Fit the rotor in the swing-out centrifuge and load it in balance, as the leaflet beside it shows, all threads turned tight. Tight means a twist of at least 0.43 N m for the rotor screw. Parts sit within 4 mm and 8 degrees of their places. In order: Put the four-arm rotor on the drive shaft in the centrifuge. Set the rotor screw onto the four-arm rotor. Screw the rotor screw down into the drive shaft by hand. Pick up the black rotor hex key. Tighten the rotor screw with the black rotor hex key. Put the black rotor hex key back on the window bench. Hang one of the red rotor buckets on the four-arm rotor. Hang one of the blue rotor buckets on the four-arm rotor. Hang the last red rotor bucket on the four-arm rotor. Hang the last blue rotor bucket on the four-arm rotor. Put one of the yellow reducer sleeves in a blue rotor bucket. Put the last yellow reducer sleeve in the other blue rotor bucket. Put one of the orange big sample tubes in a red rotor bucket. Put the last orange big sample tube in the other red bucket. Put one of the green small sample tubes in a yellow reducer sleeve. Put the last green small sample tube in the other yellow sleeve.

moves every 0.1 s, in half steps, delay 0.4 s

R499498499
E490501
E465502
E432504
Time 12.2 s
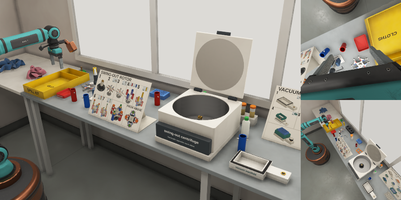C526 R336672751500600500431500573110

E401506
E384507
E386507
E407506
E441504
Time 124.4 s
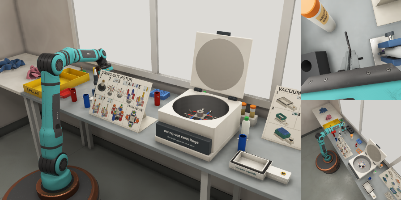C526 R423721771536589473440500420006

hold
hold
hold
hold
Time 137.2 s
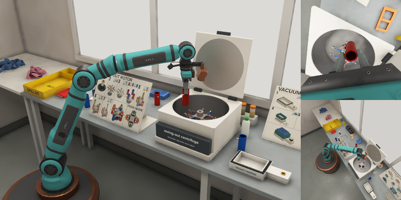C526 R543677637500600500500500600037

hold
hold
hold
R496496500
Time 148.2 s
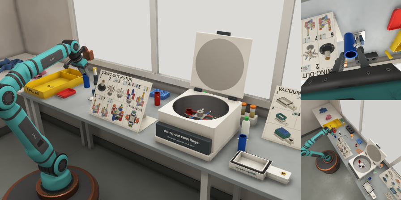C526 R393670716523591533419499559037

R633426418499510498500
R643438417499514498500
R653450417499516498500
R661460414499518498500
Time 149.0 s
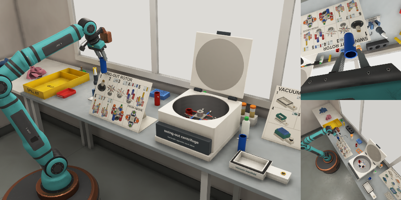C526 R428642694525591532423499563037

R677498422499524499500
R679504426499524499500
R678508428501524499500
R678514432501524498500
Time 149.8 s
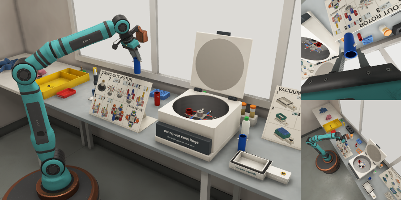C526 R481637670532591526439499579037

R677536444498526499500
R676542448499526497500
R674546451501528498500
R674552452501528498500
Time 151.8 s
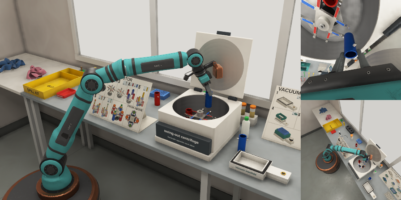C526 R577681641541591505488500599037

R496494502
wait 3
R496498500
R496510500
R494524499
R491542495
R485556488
R480564480
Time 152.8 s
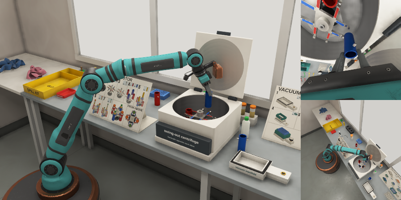C526 R577680642540591505488500599037

R477568475
R479566477
R484564484
R489556491
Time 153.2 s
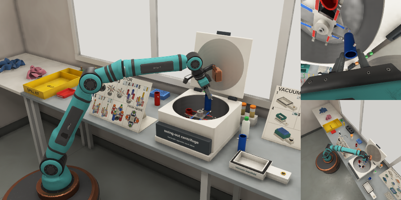C526 R576688641541591505488500599037

R495544495
R496526500
hold
hold
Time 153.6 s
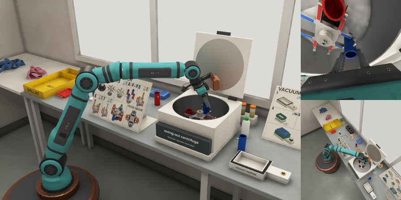C526 R573698637541591505488499599037

R496500500500502502500
hold
hold
hold
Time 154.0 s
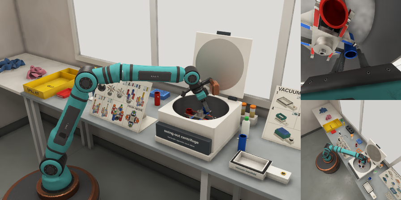C526 R573703637541591505488500599037

R498496500500500500500
hold
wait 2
R496496502500500500517
hold
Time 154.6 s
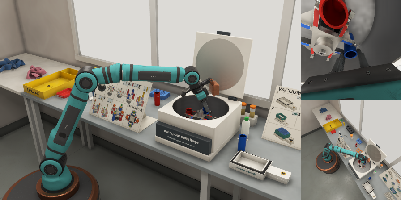C526 R573703637541591505488500599037

hold
hold
hold
R490480499500502500500
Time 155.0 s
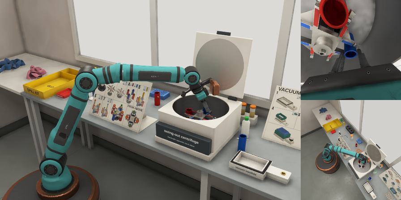C526 R573703637540591505488500599050

R480462498
R461434503500498500500
R442414511500494500500
R417408535500490500500
R396412559500486502500
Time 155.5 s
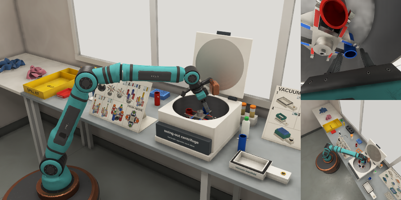C526 R573702637540591505488500599054

R379428586497484506500
R370446607497482508500
R368466624498480510500
R369480632498480510500
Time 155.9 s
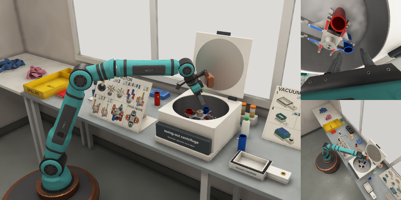C526 R562689641540591507484500599054

R373494639498480510500
R376504643497480510500
R382514649497480510500
R386520653499478510500
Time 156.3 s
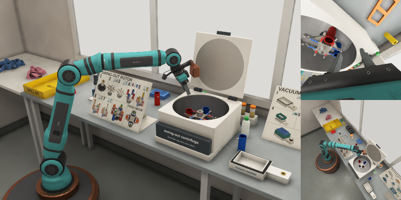C526 R542682659535593509474500597054

R391528655499478510500
R398536656498478512500
R406544654495478511500
R418552647495478511500
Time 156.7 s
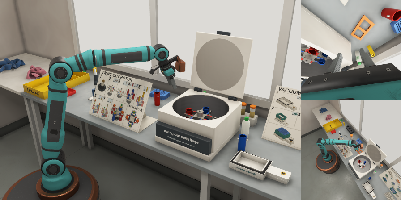C526 R524684681530595511464501593054

R435562629495478511500
R454568605497480510500
R474566570498486508500
R489560542
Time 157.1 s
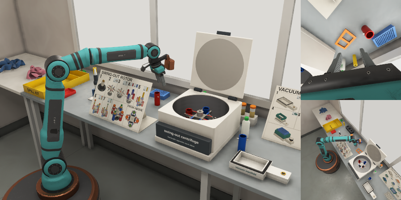C526 R509690705523597511454501589054

R497544520
R499524509500498500500
R499508502500498500500
hold
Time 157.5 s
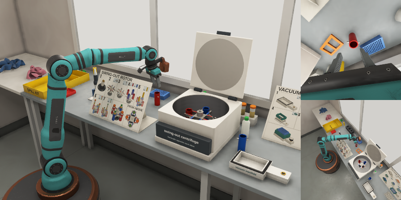C526 R504699718518598511446500584054

hold
hold
hold
hold
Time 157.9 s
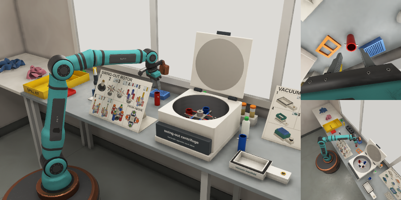C526 R504704719518598511445500584054

R498498499
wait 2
R499514502
R498528503
R500546507
R500552507
R503550507
R502542504
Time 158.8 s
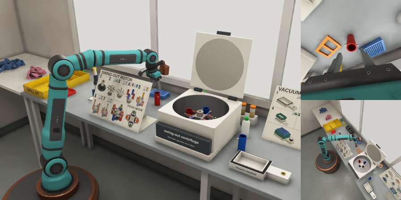C526 R504706720517598511445500584054

R501526503
hold
hold
hold
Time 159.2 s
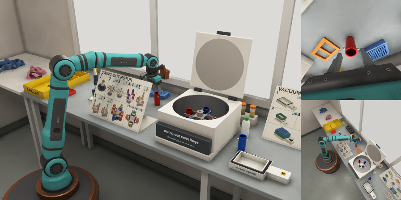C526 R505714721517598511445500584054

hold
R498498499500500500460
R498498499500500500460
R498498499500500500460
R497498501500500500490
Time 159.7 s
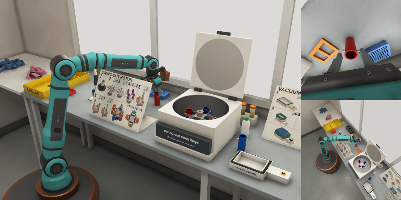C526 R505716721517598511445500584054

R497498501500500500490
R497498501500500500490
hold
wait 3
R498476499
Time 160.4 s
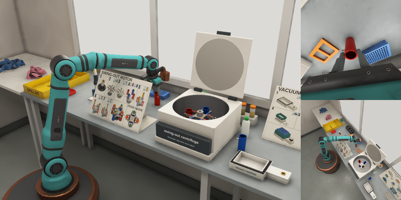C526 R505716721517598511445500584037

R498452499
R503416492501504498500
R507390483501508498500
R513370461500512500500
R522358438500516500500
R535358411500520500500
R545366392500522500500
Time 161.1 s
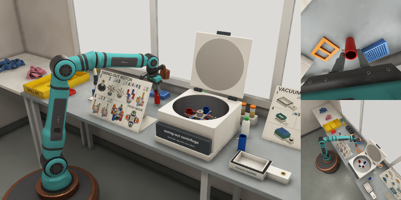C526 R505710721517598511445500584037

R555382375500524500500
R562396365500524500500
R569410358498526499500
R574422353498526499500
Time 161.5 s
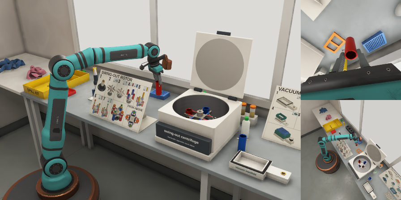C526 R509688711518598510453500588037

R578436348498526499500
R583446347498526499500
R586456344498528499500
R590464346498530499500
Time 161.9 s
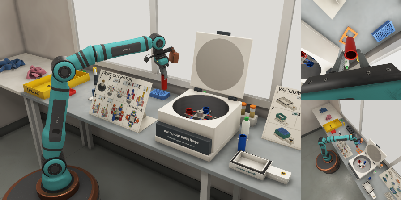C526 R518673693519598508464499593037

R594472345499530498500
R596482347498530498500
R601490349500532498500
R604498352500532500500
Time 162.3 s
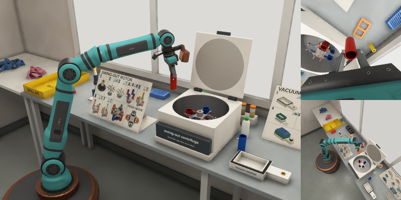C526 R531664670520598505477500597037

R610508355500534500500
R613516358498536500500
R613528367498538500500
R609536380498538500500
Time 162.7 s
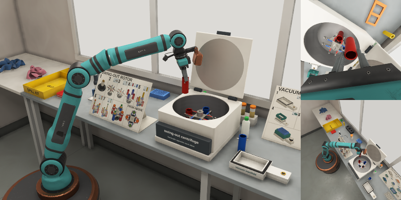C526 R546661646521598502493500600037

R598546401498536500500
R582552422498534498500
R556556450500528498500
R531556471499520498500
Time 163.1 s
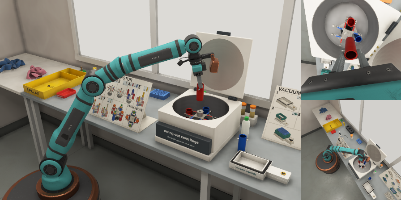C526 R566664622520598497515500599037

R512556486500512500500
R504552494
R500536500
R498520501
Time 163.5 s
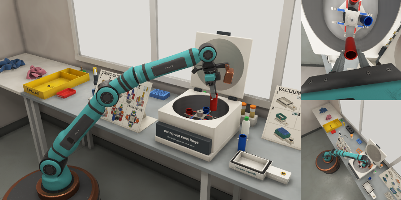C526 R579672610520598493532500595037

hold
hold
hold
hold
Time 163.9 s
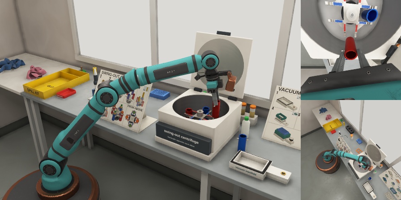C526 R580680608519598492536500593037

hold
hold
R496494501
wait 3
R496508501
R494524502
R490542506
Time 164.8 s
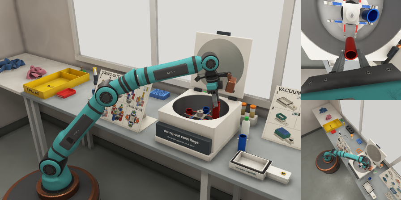C526 R580681609519598493536500593037

R483554511
R476562516
R471568520
R474568516
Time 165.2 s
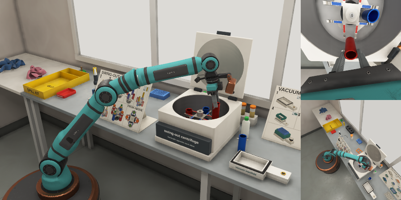C526 R580683609519598493536500593037

R481566512
R488556507
R493544503
hold
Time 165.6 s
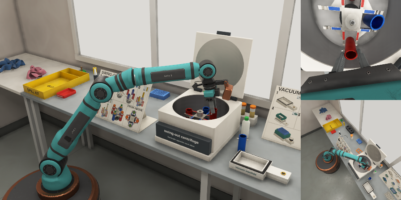C526 R577695612519598492536500593037

R496510500
R496502501
hold
hold
